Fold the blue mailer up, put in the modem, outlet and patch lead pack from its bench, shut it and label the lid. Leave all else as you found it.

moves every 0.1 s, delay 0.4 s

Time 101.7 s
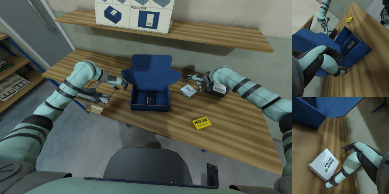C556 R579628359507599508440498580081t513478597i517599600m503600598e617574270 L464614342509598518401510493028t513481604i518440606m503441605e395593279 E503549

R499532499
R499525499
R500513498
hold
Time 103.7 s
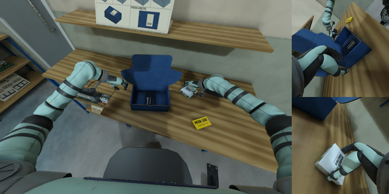C556 R578641359507599508441497580081t512491603i517586605m503586605e614581270 L464614343509598518401510493028t513481604i518440606m503441605e395593279 E503549

R494462487500496500500
R487461475500492500500
R481468465500488500500
R479473460500486500500
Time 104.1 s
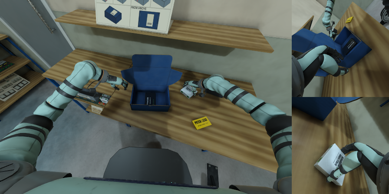C556 R578640358507599508441498580081t512490603i518584605m503585605e615580270 L464614342509598518401510493028t513481604i518440606m503441605e395593279 E503549

R477474460499485500500
R471476465498484500500
R464480472499484500500
R457486484499484500500
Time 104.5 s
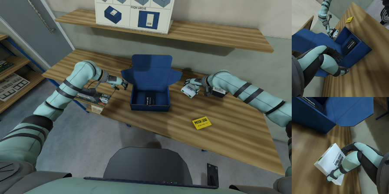C556 R572625347507599510430498572081t513490603i518584605m503585605e623571263 L464614342509598518401511493028t513481604i518440606m503441605e395593279 E503549

R452492495499484500500
R449496502499484500500
R449497505499485500500
R449497505500486500500
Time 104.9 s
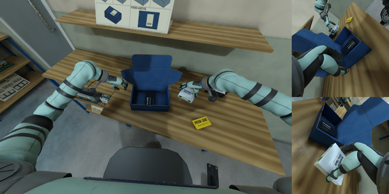C556 R558617334505599511416499554081t513490603i518584605m503585605e623568265 L463614343509598518401510493028t513481604i518440606m503441605e395593279 E503549

R450497505500486500500
R450497505500486500500t501526504i499479502
R451499506500487500500
R457509505500489500500
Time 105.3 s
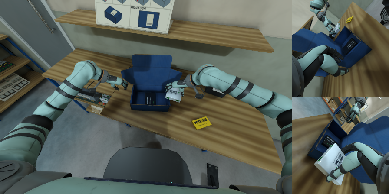C556 R536615335503599510405500532081t513490603i518584605m503585605e610573279 L464614342509598518401510493028t513481604i518440606m503441605e395593279 E503549

R466520503501491500500
R482533501501495501500
R496542500
R502534499
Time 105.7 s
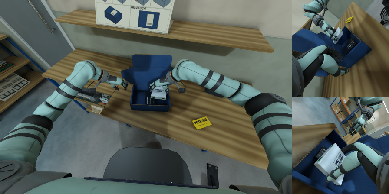C556 R512617339502600510401501510081t513490603i517584605m503585605e593575291 L464614342509598518401510493028t513481604i518440606m503441605e395593279 E503549

R503520499501500500500t501519504i499484502m500496501
R501508499t500506502i500495501m500499500
Rt500499500i500501500m500501500
hold
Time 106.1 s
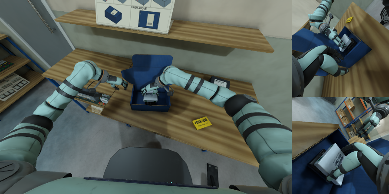C556 R507631340501600510400500505081t513490603i517584605m503585605e586584290 L464614342509598518401511493028t513481604i518440606m503441605e395593279 E503549

Rt500499500i500502500m500502500
Rt500498499i500502500m500503500
Rt500495497i500506498m500507498
Rt500493496i500508496m500508497
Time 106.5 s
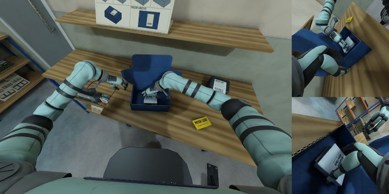C556 R507635340501599511400500505081t513487602i517586605m503586605e586585290 L464614342509598518401511493028t513481604i518440606m503441605e395593279 E503549

Rt500497498
Rt501500499
Ri500501499
hold
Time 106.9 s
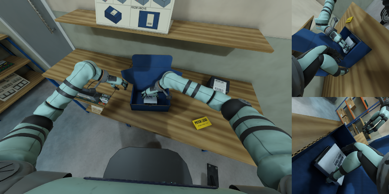C556 R507635340501599511400500505081t513485601i517590604m503591604e586585290 L464614342509598518401511493028t513481604i518440606m503441605e395593279 E503549

hold
hold
hold
R501476498t499500500
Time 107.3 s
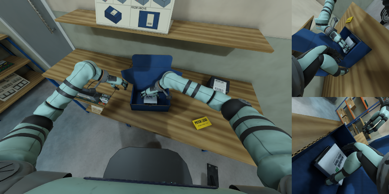C556 R507635340501599511400500505081t514484600i518595601m503595602e586585290 L464614342509598518401511493028t513481604i518440606m503441605e395593279 E503549

R503455497t499497499i500504498m500504497
R514458492499498500500t500491495i500510494m500510493
R527470485499496500500t498489493i500511492m500512492
R539484479498495501500t499491494i500508494
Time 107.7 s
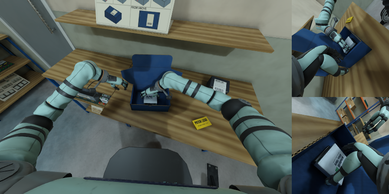C556 R507634339501599510400500505081t514484599i518595601m503595602e587584290 L464614342509598518401511493028t513481604i518440606m503441605e395593279 E503549

R545495475497495501500t500496496
R547499474498494500500
R548499474498494500500
R548500474497494500500
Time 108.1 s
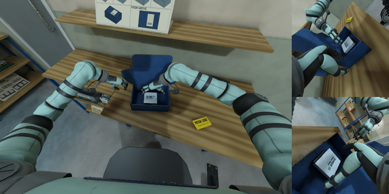C556 R515618335500599510400500502081t513474595i518604594m503605595e599576287 L464614342509598518401511493028t513481604i518440606m503441605e395593279 E503549

R547501474497494500500
R547501475497494500500
R547503475497494500500
R547507476497494500500
